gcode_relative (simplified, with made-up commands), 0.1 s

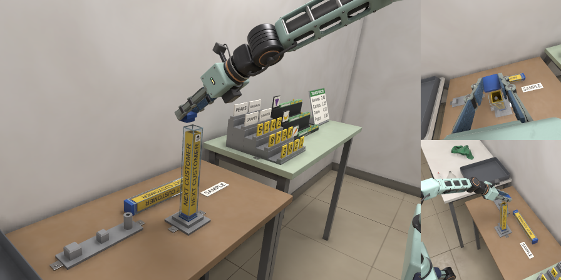R 656 106 341, 75 -5 -66, -6 -100 0, 39. Base. Camera 153 728 535, 53 -78 -32, -81 -58 7

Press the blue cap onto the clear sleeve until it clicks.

G91 G1 X-7.1 Y0.1 Z-0.5 A0.0 B0.0 C-0.2 S30.3
